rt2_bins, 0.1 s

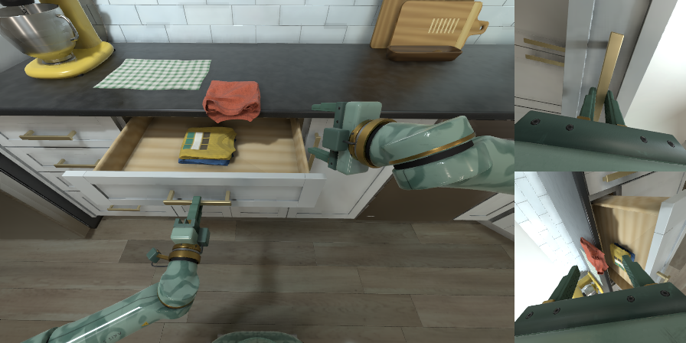R 517 -123 253, 82 34 -47, -50 0 -87, 77. L 468 164 42, 100 -1 -1, 1 0 100, 17. Base. Head 0 50. Camera 193 0 507, 64 0 -77, 0 -100 0

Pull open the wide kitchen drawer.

0 128 128 128 128 128 128 76 117 128 128 128 128 128 253 128 128 128 128 128
